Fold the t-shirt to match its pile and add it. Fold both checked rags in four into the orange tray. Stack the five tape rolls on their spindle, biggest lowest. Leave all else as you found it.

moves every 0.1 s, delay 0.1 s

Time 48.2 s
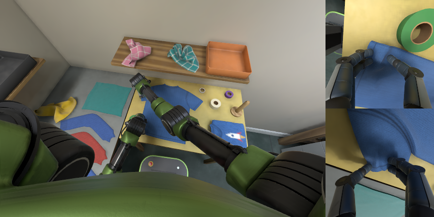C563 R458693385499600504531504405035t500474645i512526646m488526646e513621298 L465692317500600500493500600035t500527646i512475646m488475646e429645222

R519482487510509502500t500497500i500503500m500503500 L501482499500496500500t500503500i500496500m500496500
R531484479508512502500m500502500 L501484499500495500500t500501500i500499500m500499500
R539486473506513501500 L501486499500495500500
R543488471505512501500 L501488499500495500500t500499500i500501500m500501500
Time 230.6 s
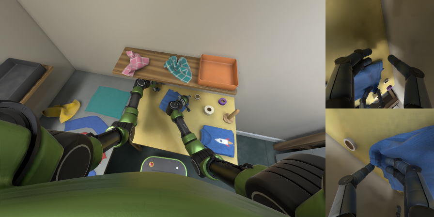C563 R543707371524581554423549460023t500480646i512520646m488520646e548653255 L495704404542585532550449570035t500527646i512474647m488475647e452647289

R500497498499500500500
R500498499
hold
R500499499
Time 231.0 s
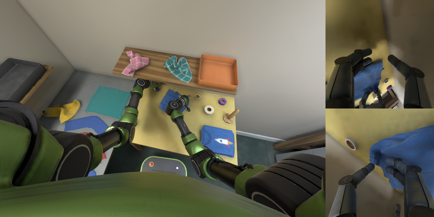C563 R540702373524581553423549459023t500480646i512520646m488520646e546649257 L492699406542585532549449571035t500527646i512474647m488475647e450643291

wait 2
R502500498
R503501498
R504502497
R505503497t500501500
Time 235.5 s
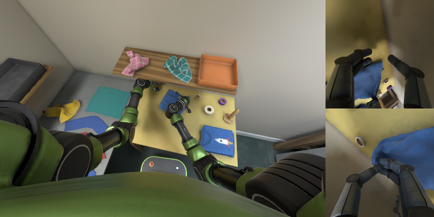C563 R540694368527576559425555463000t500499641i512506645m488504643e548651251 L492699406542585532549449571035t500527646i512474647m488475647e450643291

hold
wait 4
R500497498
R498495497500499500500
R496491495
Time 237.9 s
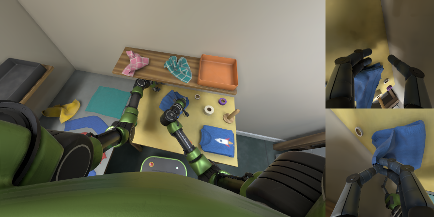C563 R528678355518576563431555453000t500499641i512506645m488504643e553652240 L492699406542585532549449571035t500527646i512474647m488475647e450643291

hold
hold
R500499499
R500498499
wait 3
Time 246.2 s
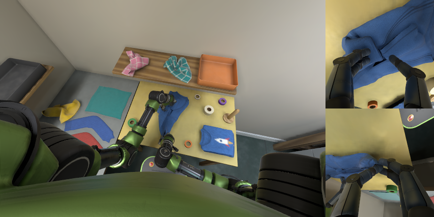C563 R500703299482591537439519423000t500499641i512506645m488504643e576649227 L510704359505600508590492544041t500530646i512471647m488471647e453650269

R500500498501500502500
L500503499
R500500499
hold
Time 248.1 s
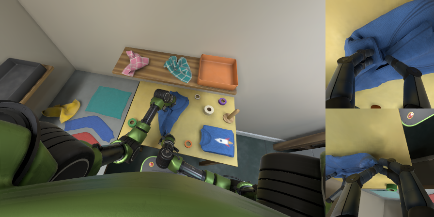C563 R500703299480591537439519423000t500499641i512506645m488504643e577648227 L508707358492600502590506543024t500520645i512480647m488479646e456649273

L497499498t500496500m500505500
L497500498t500495500i500505500
L497500498m500504500
L497499498t500495500i500505500m500505500
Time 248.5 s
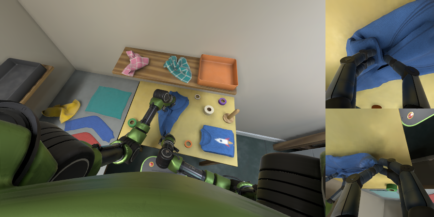C563 R500703299480591537439519423000t500499641i512506645m488504643e577648227 L508707357492600502590506543014t500516645i512485646m488483646e456649272

L497499498
L497499498t500495500i500505500m500504500
L497499498t500495500i500505500m500505500
L497499498t500495500i500505500m500505500
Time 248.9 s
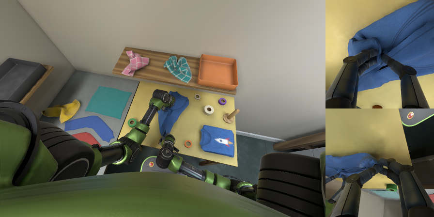C563 R500703299480591537439519423000t500499641i512506645m488504643e577648227 L507707357492600502590506543005t500511645i512490647m488488646e455649272

Lt500495500i500505500m500505500
Lt500494500i500506500m500506500
Lt500498499i500507499m500507499
Li500508499m500508499
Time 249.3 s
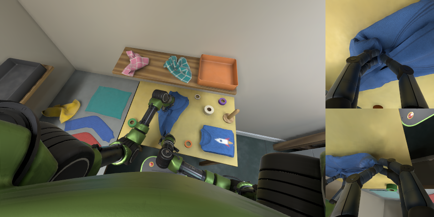C563 R500703299480591537439519423000t500499641i512506645m488504643e577648227 L506706357492600502590506543001t500510647i512492648m488491648e455649271

L499498498500500499500i500505498m500509498
L498496498500500498500t500495498i500505498m500507498
L496493497501499496500t500485494i500511495m500510495
L494490496502498495500t500477488i500517491m500516491
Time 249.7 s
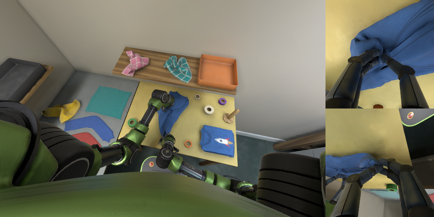C563 R500703299480591537439519423000t500499641i512506645m488504643e577648227 L506706357494600502590504543001t500511647i512494648m488493648e454650270

L492487494502498493500t500472485i500522489m500520489
L491484494503497492500
L490483493503497491500i500521489
L490483494503497491500
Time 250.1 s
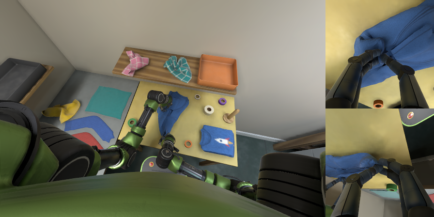C563 R500703299480591537439519423000t500499641i512506645m488504643e577648227 L503701355502600505589496546000t500510646i512494648m488493648e451651265

L490483494503497491500
L491483494503497491500t500474485
L491484494503497491500
L492486494502498492500t500476486
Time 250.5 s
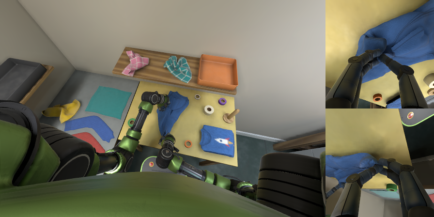C563 R500703299480591537439519423000t500499641i512506645m488504643e578648227 L501696353512599509586485549000t500508646i512495647m488494647e448651260

L494489495502498494500
L496492497501499496500
L497495498
hold
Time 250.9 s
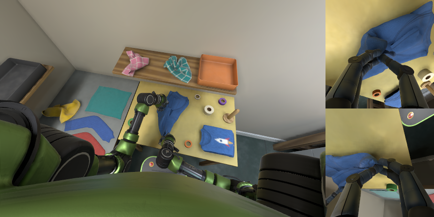C563 R500703299480591537439519423000t500499641i512506645m488504643e578648227 L499693353517598510584480550000t500508646i512495647m488494647e447652257

hold
hold
hold
hold
L500500499
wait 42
L498497498
L495494497500499499500
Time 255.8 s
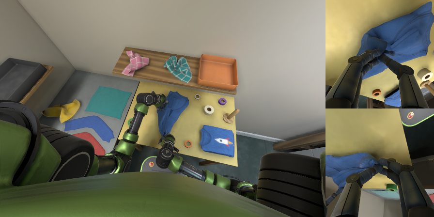C563 R500703299480591537439519423000t500499641i512506645m488504643e578648227 L499693353518598510584480550000t500508646i512495647m488494647e447652257

L492490495501497499500
L488486493501496499500
L485482489501495499500
L482480487501495499500
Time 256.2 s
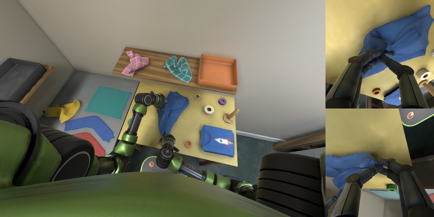C563 R500703299480591537439519423000t500499641i512506645m488504643e577648227 L496690351518598511583478552000t500508646i512495647m488494647e445652253

L479481484501494499500
L477484482501494499500
L477488478501493499500
L477492477501493499500
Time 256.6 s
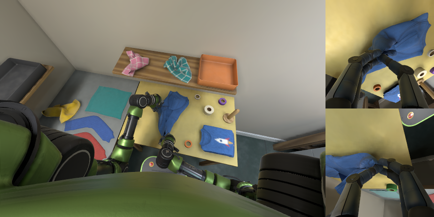C563 R500703299480591537439519423000t500499641i512506645m488504643e578648227 L490684346519597514579477557000t500508646i512495647m488494647e443652246

L478496475501494499500
L478500474500494500500
L479503473500495500500
L480504472500495500500
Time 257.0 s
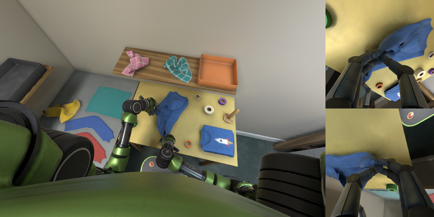C563 R500703299480591537439519423000t500499641i512506645m488504643e578648227 L482683339519597516574476562000t500508646i512495647m488494647e442650235

L481506472500496500500
L483507472500496500500
L485509475500497500500
L487509478500497500500
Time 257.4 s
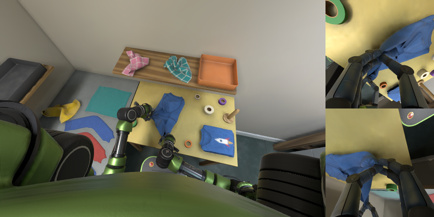C563 R500703299480591537439519423000t500499641i512506645m488504643e578648227 L476685330518597517571475566000t500508646i512495647m488494647e441647224

L490508483
L493505487500498500500
hold
hold
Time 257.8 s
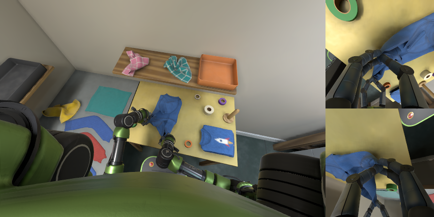C563 R500703299480591537439519423000t500499641i512506645m488504643e578648227 L473688325518597517569475568000t500508646i512495647m488494647e441645218

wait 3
L500500499
hold
L500502499
L499504498500500501500
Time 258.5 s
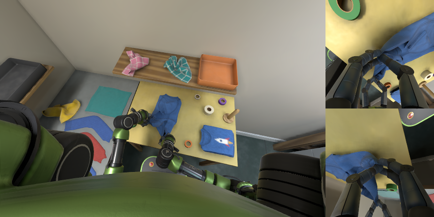C563 R500703299480591537439519423000t500499641i512506645m488504643e578648227 L473688324518597517569475568000t500508646i512495647m488494647e441645217

L499508497
L498511496
L498515495499500501500
L497518493
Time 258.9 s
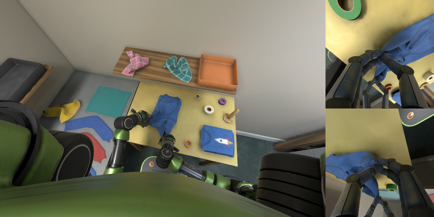C563 R500703299480591537439519423000t500499641i512506645m488504643e578648227 L473691323517597517569476568000t500508645i512495647m488494647e441645216

L497520493499500501500
L496520493499500501500
L497519493499500501500
L497516494499500501500
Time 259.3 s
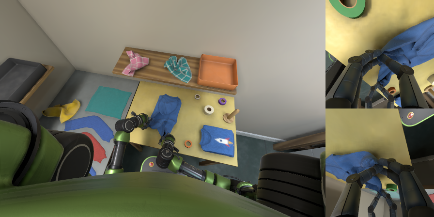C563 R500703299480591537439519423000t500499641i512506645m488504643e578648227 L471697321516598516570478568000t500508645i512495647m488494647e441644215

L498513495499500501500
L499509497t500477487m500519490
L499505498t500483491i500514493m500513493
Lt500494497i500504497m500504497
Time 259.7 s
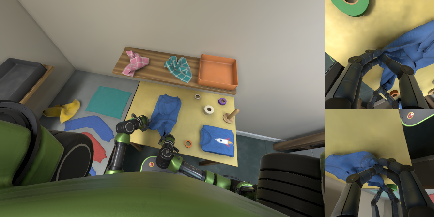C563 R500703299480591537439519423000t500499641i512506645m488504643e578648227 L471701320515598515570479568000t500508646i512495647m488494647e441644215

L499499499t500507499i500491499m500492499
Lt500503500i500495499m500497499
L499498499t500512500i500487499m500488499
L499498499t500506500i500494500m500495500
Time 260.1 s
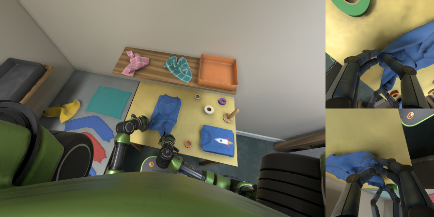C563 R500703299480591537439519423000t500499641i512506645m488504643e578648227 L471701320515598515570479568007t500513645i512489646m488489646e441644214

Lt500511500i500489500m500489500
L500498499t500504501i500496501m500496501
L500498499t500508501i500491501m500491501
L500497499t500504500i500495500m500495500
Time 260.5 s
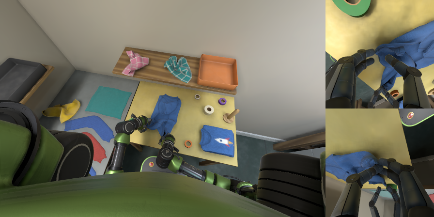C563 R500703299480591537439519423000t500499641i512506645m488504643e578648227 L470700320515598515570479568025t500522646i512480647m488480647e441644214

Lt500508500i500491500m500491500
L499497499
L499496500
L500493500500501501500
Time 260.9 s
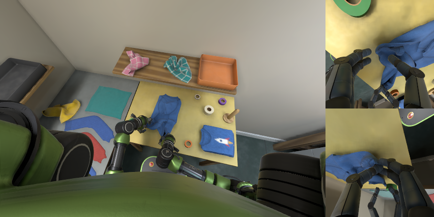C563 R500703299480591537439519423000t500499641i512506645m488504643e578648227 L470700320515598515570479568040t500529646i512472647m488472647e442643214

L501489501499502501500
L502484502499503501500
L503480504499503501500
L505477507499504502500
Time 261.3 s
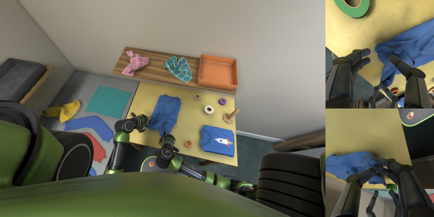C563 R500703299480591537439519423000t500499641i512506645m488504643e578648227 L471694321514598513572481566041t500530646i512471647m488471647e441644215

L508480512498507502500
L510484517498510502500
L512490522498512502500
L512494524498512502500
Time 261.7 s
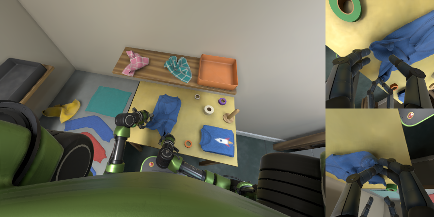C563 R500703299480591537439519423000t500499641i512506645m488504643e578648227 L473690325513599510578483560041t500530646i512471647m488471647e441647224

L511496523498510502500
L510498520499508502500
L508498515499506501500
L506499511500505500500
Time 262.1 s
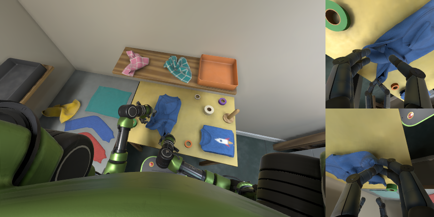C563 R500703299480591537439519423000t500499641i512506645m488504643e578648227 L477689332512599507585486552041t500530646i512471647m488471647e442650234

L504499506500503500500
hold
hold
hold
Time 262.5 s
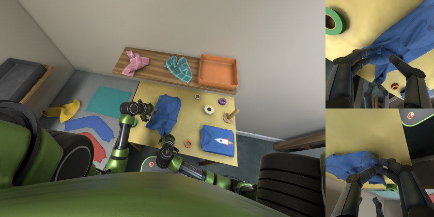C563 R500703299480591537439519423000t500499641i512506645m488504643e578648227 L478689333512599507586486550041t500530646i512471647m488471647e443650237

L501500498500507503500i500501500m500501500
L502500497500514506500t500499500
L502501496500520508500t500496499i500503499m500503499
L503501496500522509500t500498500i500502500m500503500
L503501495500523509500t500495499i500503500m500503500
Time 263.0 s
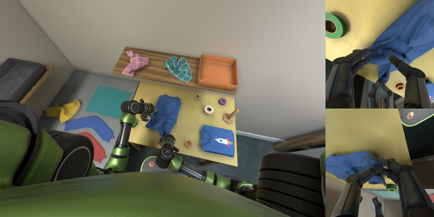C563 R500703299480591537439519423000t500499641i512506645m488504643e578648227 L478689333506600506593492537038t500528645i512473646m488473646e443651240

L503501496500523509500t500499500
L503501496499523509500t500496499i500503499m500502499
L503501496499523509500t500500501i500502500m500502500
L503501496500523509500t500497500i500502500
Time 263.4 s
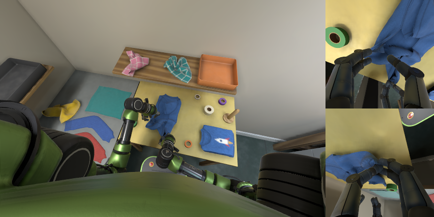C563 R500703299480591537439519423000t500499641i512506645m488504643e578648227 L479690331497600505600503509032t500524645i512476646m488475646e443651245

L502501496500523509500t500500501
L503501496500523509500t500496499i500502500m500502500
L502501496499522509500t500499500i500499500m500499500
L503501496499522509500t500496499i500502500m500502500
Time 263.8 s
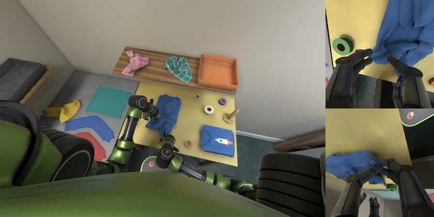C563 R500703299480591537439519423000t500499641i512506645m488504643e578648227 L480690330489599507598512486029t500523645i512477646m488477646e444652249

L502501496500522509500t500500501m500502500
L502501496500523509500t500497499
L502502496500523509500t500501500
L502502496502523509500t500501500
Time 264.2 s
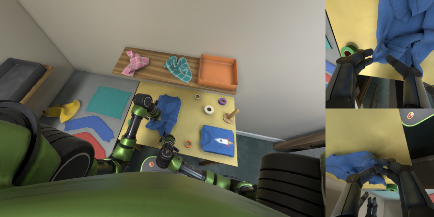C563 R500703299480591537439519423000t500499641i512506645m488504643e577648227 L480691329481598511590522463025t500521645i512478646m488478646e445652252

L502502496504523508500
L502503496506522507500
L502503495506522507500
L501503495507522507500
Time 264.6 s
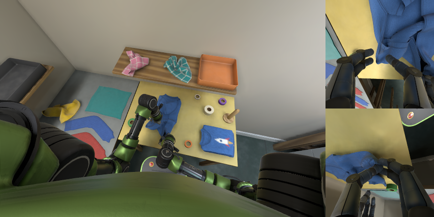C563 R500703299480591537439519423000t500499641i512506645m488504643e577648227 L481692329476595522574533441026t500522645i512479646m488479646e444652251

L501503495507523507500
L501503496507523506500
L501503497507523506500
L500503497507522507500
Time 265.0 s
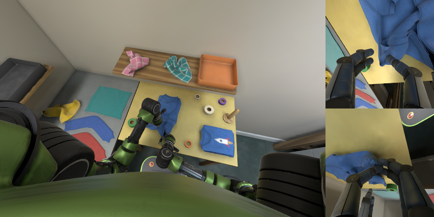C563 R500703299480591537439519423000t500499641i512506645m488504643e577648227 L481693328476591534556541429026t500522645i512479646m488479646e442652248

L500504497507521507500
L499504498505515505500
L499504500503509502500
L498505502
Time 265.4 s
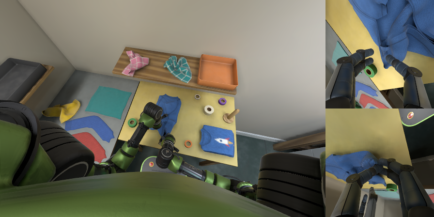C563 R500703299480591537439519423000t500499641i512506645m488504643e578648227 L481694328479587545537550421026t500522645i512479646m488479646e440651245

L498507503
L497510505
L497512506
L497513507
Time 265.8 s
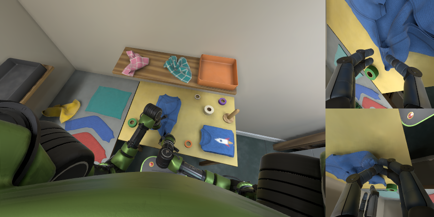C563 R500703299480591537439519423000t500499641i512506645m488504643e578648227 L480697329480587546536550421026t500522645i512479646m488479646e441651245

L497513506
L497512506
L497511505
L498508504
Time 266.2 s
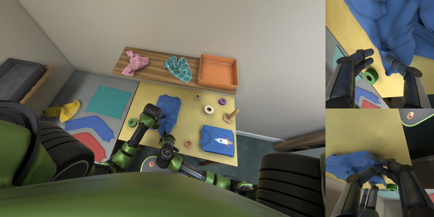C563 R500703299480591537439519423000t500499641i512506645m488504643e578648227 L480701331480587546536550421026t500522645i512479646m488479646e441651246

L498506502
L499503501
hold
hold
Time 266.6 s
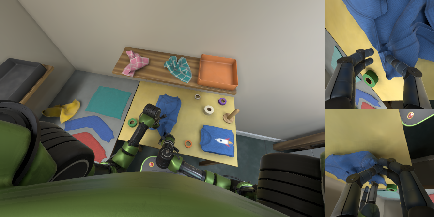C563 R500703299480591537439519423000t500499641i512506645m488504643e578648227 L479703332480587546536550421026t500522645i512479646m488479646e442652246

hold
L500500500496499502500
L500500501492497503500
L501500502488496504500
L501501502487496504500
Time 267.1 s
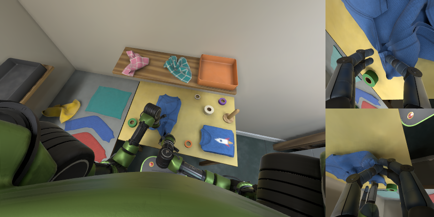C563 R500703299480591537439519423000t500499641i512506645m488504643e578648227 L479703333477588541536547419026t500522645i512479646m488479646e444652250

L501502502489497504500
hold
hold
hold
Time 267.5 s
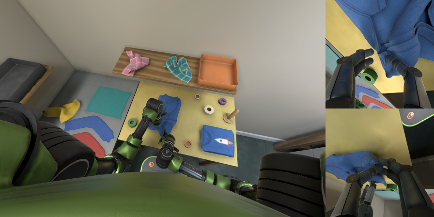C563 R500703299480591537439519423000t500499641i512506645m488504643e577648227 L479704333472591530537539416026t500522645i512479646m488479646e447652255

hold
hold
hold
L500500499500500497500t500498500i500501500m500501500
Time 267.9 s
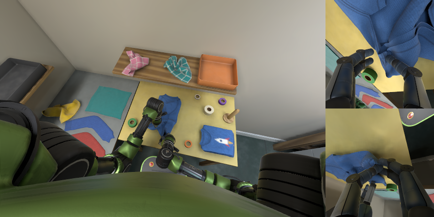C563 R500703299480591537439519423000t500499641i512506645m488504643e578648227 L479704333472591530537539416026t500522645i512479646m488479646e447652256

L500501498501501495500t500493498i500505499m500505499
L499502497501501494500t500499500i500501500m500501500
L499502496501502494500t500493498i500506499m500505499
L500502496501501495500t500499501i500502501m500502501
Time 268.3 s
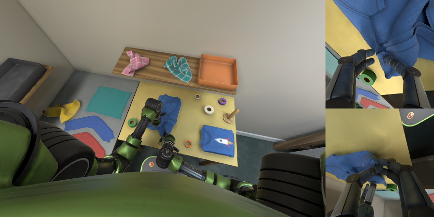C563 R500703299480591537439519423000t500499641i512506645m488504643e577648227 L479705332479593531538537415018t500517644i512482646m488482646e446652253

L501501496501501496500t500497501i500504501m500503501
L501501496t500498502i500503501m500503501
L501501496500501498500t500496501i500505500m500505500
L501501496500501498500t500495500i500506500m500505500
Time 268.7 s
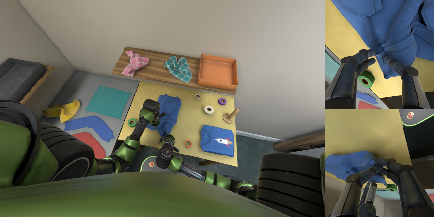C563 R500703299480591537439519423000t500499641i512506645m488504643e578648227 L480705331482593531539536415011t500514646i512486647m488486647e445652252

L501501496t500494500i500506500m500505500
L501501496t500494500i500505500m500505500
L501501496500500499500t500494500i500506500m500505500
Lt500494500i500506500m500506500
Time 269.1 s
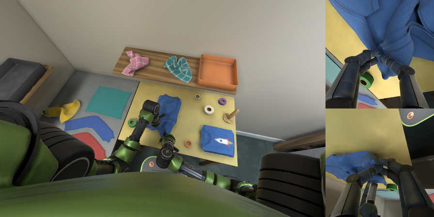C563 R500703299480591537439519423000t500499641i512506645m488504643e578648227 L480706330483593531539536415000t500507646i512492647m488491647e444652251

Lt500494500i500506500m500506500
Lt500494499i500506499m500506499
Lt500497499i500507499m500507499
Lt500491496i500507497m500507497
Lt500482490i500514493m500514493
Lt500474484i500520489m500520489
Lt500473484i500520489m500521489
